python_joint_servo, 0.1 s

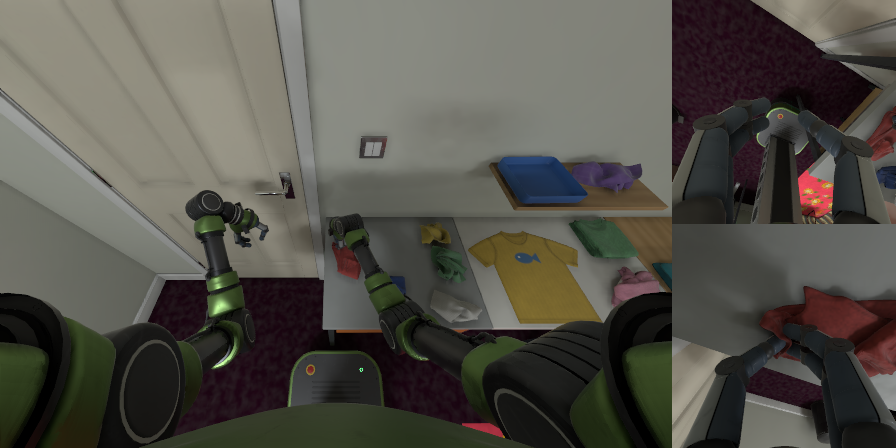R joints -21 16 76 7 -53 168, 597 -12 820, 0 0 -100, -86 -50 0, 0, tips 0 -6 145, 12 7 146, -12 7 147. L joints 19 13 105 43 -109 111, 528 297 964, 0 0 -100, 38 -93 0, 30, tips 0 24 145, 12 -23 146, -12 -24 147. Torso joints 673. Base. Head 0 55. Camera 105 1 1668, 57 0 -82, 0 -100 0
right.servo_j([-0.364, 0.286, 1.330, 0.130, -0.927, 2.936])
right.gripper.move(0.000)
right.move_thumb(0.000, -0.006, 0.145)
right.move_index(0.012, 0.007, 0.146)
right.move_middle(-0.012, 0.007, 0.147)
left.servo_j([0.326, 0.231, 1.834, 0.748, -1.904, 1.945])
left.gripper.move(0.030)
left.move_thumb(0.000, 0.024, 0.145)
left.move_index(0.012, -0.023, 0.146)
left.move_middle(-0.012, -0.024, 0.147)
torso.move(0.673)
base.move(0.000, 0.000, 0.000)
head.move(-0.001, 0.959)

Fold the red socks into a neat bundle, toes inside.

right.servo_j([-0.362, 0.276, 1.342, 0.138, -0.927, 2.928])
right.move_thumb(0.000, 0.024, 0.124)
right.move_index(0.012, -0.017, 0.133)
right.move_middle(-0.012, -0.018, 0.132)
left.servo_j([0.326, 0.232, 1.833, 0.748, -1.904, 1.946])
left.move_middle(-0.012, -0.023, 0.147)
